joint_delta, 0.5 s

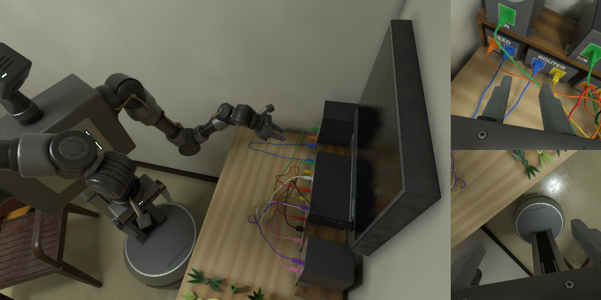R joints 147 -12 -131 96 -28 50 -155, 455 40 468, 0 0 -100, 1 -100 0, 110. L joints 9 14 52 110 -44 -73 -145, 462 642 199, 60 49 -64, 63 -77 0, 36. Torso joints 855. Base. Camera 835 32 1084, -47 37 -80, 74 66 -13

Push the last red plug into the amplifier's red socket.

done
